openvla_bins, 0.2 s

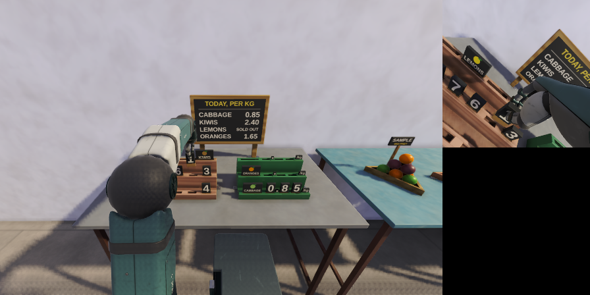R -146 35 808, -1 84 54, -1 -54 84, 6, tips 15 34 124, 25 55 126, 6 56 125. Base. Head -90 28. Camera 630, 0 -88 -47

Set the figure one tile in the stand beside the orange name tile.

127 120 137 127 128 128 0 128 128 128 128 128 128 128 128 128 128 128 128 128 128
